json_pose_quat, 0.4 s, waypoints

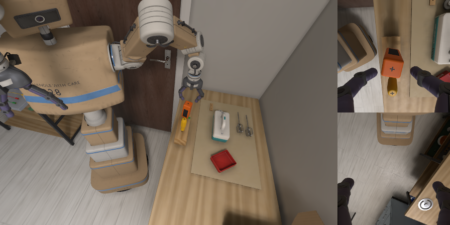R 283 -13 471, 0 0 -100, 0 100 0, 126, tips 0 -74 146, 0 74 147. L 137 543 256, -3 2 -100, 42 91 1, 54, tips 0 35 146, 0 -35 147. Base. Camera 650 305 838, -60 15 -78, 21 98 3
{"right": {"position": [0.283, -0.013, 0.471], "rotation": [0.002, 0.000, 1.000, 0.000], "gripper": 0.126, "thumb": [0.000, -0.074, 0.146], "index": [0.000, 0.074, 0.147]}, "left": {"position": [0.137, 0.543, 0.256], "rotation": [0.016, -0.216, -0.976, -0.008], "gripper": 0.054, "thumb": [0.000, 0.035, 0.146], "index": [0.000, -0.035, 0.147]}, "base": [0.000, 0.000, 0.000]}

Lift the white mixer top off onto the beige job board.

{"right": {"position": [0.285, -0.011, 0.471]}, "left": {"position": [0.151, 0.627, 0.251], "rotation": [0.189, -0.212, -0.958, -0.043], "thumb": [0.000, 0.036, 0.146]}}
